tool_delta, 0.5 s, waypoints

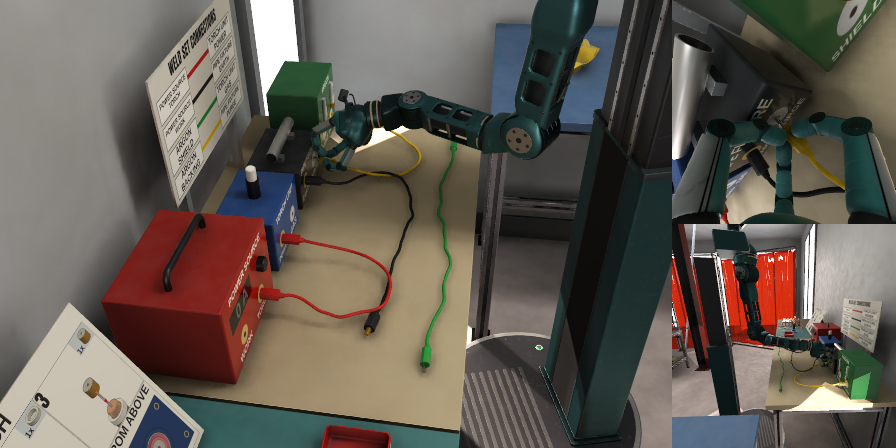R -80 888 1347, -65 75 6, 75 66 -11, 11, tips 0 -6 131, 16 9 137, -15 8 136. Base. Camera 943, -3 62 78, 100 5 0

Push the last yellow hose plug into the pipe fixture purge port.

R502493502510500500489t500499501i489494492m509494493 B500500500
